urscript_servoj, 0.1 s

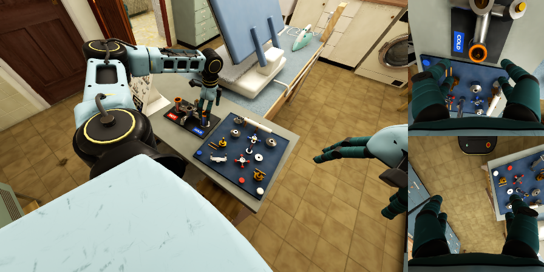R joints 107 21 -87 99 107 -96 -11, 411 -18 332, 0 0 -100, 0 100 0, 112, tips 19 -66 131, 19 66 131, -19 66 131, -19 -66 131. L joints 85 84 -98 97 88 -77 -139, 422 470 130, 0 0 -100, 88 48 0, 85, tips 19 50 131, 19 -51 131, -19 -51 131, -19 52 131. Torso joints 763. Base. Head 54 53. Camera 97 62 634, 35 48 -81, 81 -59 0
servoj([1.8738, 0.3746, -1.5237, 1.7254, 1.8747, -1.6810, -0.1970]) # right
rq_move(0) # right
set_thumb([0.019, -0.066, 0.131]) # right
set_index([0.019, 0.066, 0.131]) # right
set_middle([-0.019, 0.066, 0.131]) # right
set_ring([-0.019, -0.066, 0.131]) # right
servoj([1.4805, 1.4720, -1.7126, 1.6878, 1.5340, -1.3370, -2.4246]) # left
rq_move(60) # left
set_thumb([0.019, 0.050, 0.131]) # left
set_index([0.019, -0.051, 0.131]) # left
set_middle([-0.019, -0.051, 0.131]) # left
set_ring([-0.019, 0.052, 0.131]) # left
set_torso([0.763])
set_base([0.000, 0.000, 0.0000])
set_head([0.9419, 0.9331])

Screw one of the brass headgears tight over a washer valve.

servoj([1.4754, 1.4727, -1.7021, 1.7230, 1.5276, -1.3443, -2.1913]) # left
rq_move(104) # left
set_thumb([0.019, 0.039, 0.131]) # left
set_index([0.019, -0.040, 0.131]) # left
set_middle([-0.019, -0.040, 0.131]) # left
set_ring([-0.019, 0.041, 0.131]) # left
set_base([0.000, 0.000, -0.0005])
